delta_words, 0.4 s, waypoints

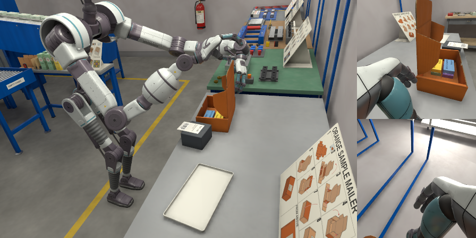R 236 387 1252, 93 37 3, 37 -93 2, 52, tips 21 22 153, 30 94 154, 6 95 154. L 252 664 1445, -44 89 -15, -27 3 96, 99, tips 21 2 154, 30 -118 155, 6 -118 155. Base. Camera 1565, -5 51 86, 99 10 0

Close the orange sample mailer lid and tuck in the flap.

R right 2 down 3 away 7 cw 1 tipright 2 open 1t500500500i501500501m500500500 L right 22 down 29 near 62 tipnear 2 ccw 8 tipleft 11 close 1t500500500i500500500m500500500 B500500500
